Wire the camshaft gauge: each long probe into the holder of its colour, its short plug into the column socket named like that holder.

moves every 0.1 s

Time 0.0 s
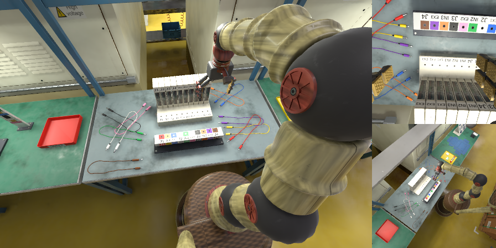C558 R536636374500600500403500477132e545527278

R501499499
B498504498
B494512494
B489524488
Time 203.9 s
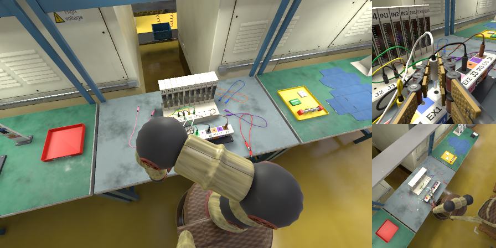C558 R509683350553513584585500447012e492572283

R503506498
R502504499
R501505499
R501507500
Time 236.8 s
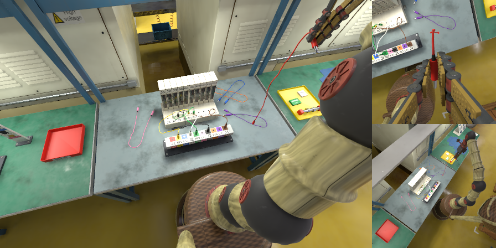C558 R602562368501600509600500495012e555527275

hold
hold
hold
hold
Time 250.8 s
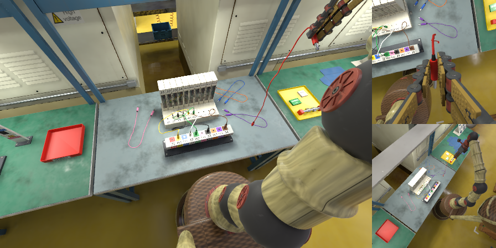C559 R599559367499599517600500504012e552526269

R476459490518478502500
R473454493516477503500
R472451496514478504500
R469448497511479505500
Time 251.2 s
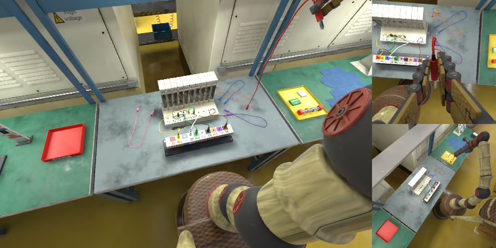C558 R588539366486591538593499538012e548525262

R466447496510479505500
R457452493508480505500
R448461490507480505500
R439477488506481505500
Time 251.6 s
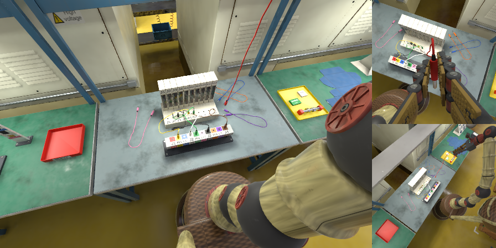C558 R570522363469586542579498562012e548524262

R434491487505481505500
R431499488504481504500
R431501488503482503500
R432502489502482503500
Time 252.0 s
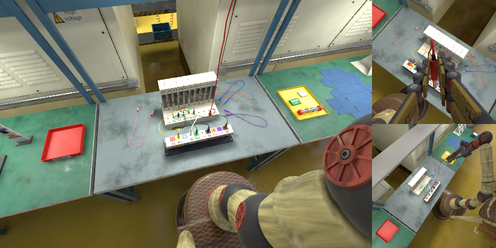C558 R543521359456582537561497579012e544524254

R433502490501482503500
R434500490500483503500
R434500490500483502500
R434499490500483501500
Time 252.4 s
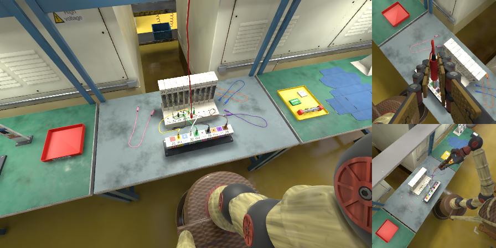C558 R516522355447581526540497591012e545524251

R433500490500483501500
R433500490500484500500
R434503489500484500500
R436509487500484499500
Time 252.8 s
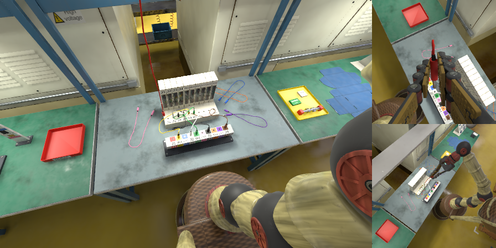C558 R492522352445582516522496598012e547524256

R439519485499485499500
R442527483499485498500
R446533483500485497500
R448534483500485497500
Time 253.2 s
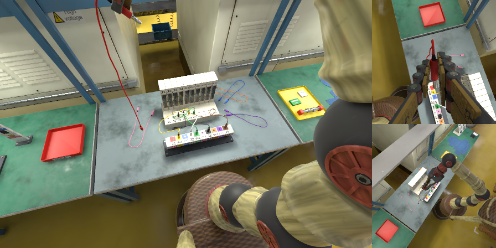C558 R466534345446584503497495600012e545524260

R450534483500485497500
R451532484500485496500
R453530485501485496500
R455528486501485495500
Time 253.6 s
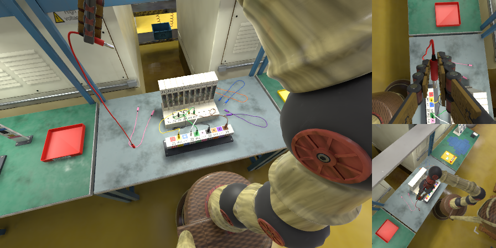C558 R446547339452587493476495597012e540525267

R457527487501486496500
R459526488502486496500
R460524488502486496500
R462522489503486495500
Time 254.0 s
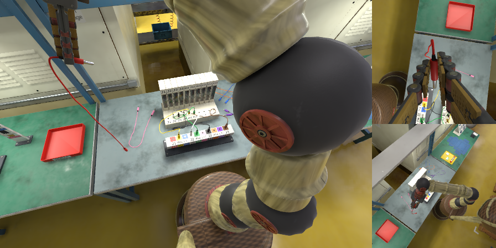C558 R429557334461591487457495590012e530527274

R464521490503486495500
R468522491503486496500
R473523493503486496500
R480524496503485496500
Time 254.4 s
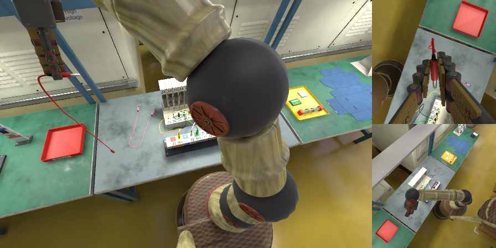C558 R417566332469594484442494581012e519531281

R486524499504484496500
R490519503504483497500
R494512504504482497500
R496505504504484497500
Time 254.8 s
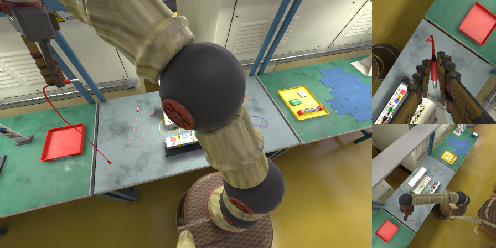C558 R412574333479596483422494562012e510534285

R496502504504486497500
R496501502503487498500
R497502502503488498500
R497502502503489499500
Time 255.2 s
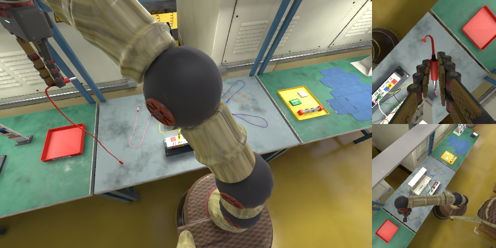C558 R410576334485598484412494547012e504537288

R497501501502489499500
R498502501502488499500
R497502502502488499500
R497502501501489500500
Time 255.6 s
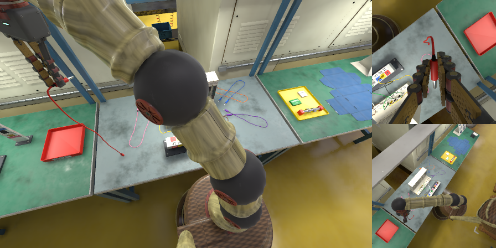C558 R408577336489598485405494532012e500540290

R497502500501489500500
R497502500501489500500
R497502500501489500500
R497502500501489500500
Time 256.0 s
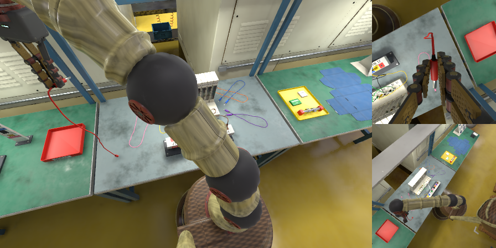C558 R406579336492598484402494517012e496542292

R497503500501489500500
R497503499500489500500
R497503499500489499500
R497503499499489499500
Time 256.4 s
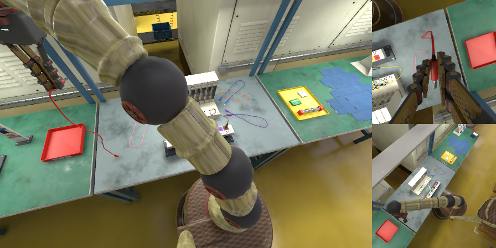C558 R404580336495599484400495501012e492545293

R497504499499489500500
R497508499499488500500
R498511499499487500500
R499518499498484499500
